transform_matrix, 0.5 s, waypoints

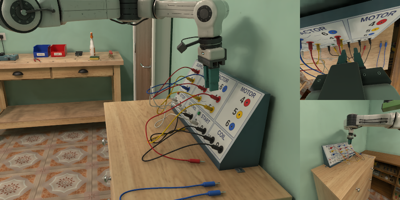R 905 -122 220, 12 0 -99, -1 -100 0, 24. Base. Camera 544 -862 451, 20 92 -33, 98 -21 1
matrix: 0.993 -0.010 0.121 0.905 -0.009 -1.000 -0.005 -0.122 0.121 0.004 -0.993 0.220; gripper: 0.024
base: 0.000 0.000 0.000

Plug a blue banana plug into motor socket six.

matrix: 0.912 -0.027 0.409 0.791 -0.024 -1.000 -0.012 -0.262 0.409 0.001 -0.913 0.168; gripper: 0.020
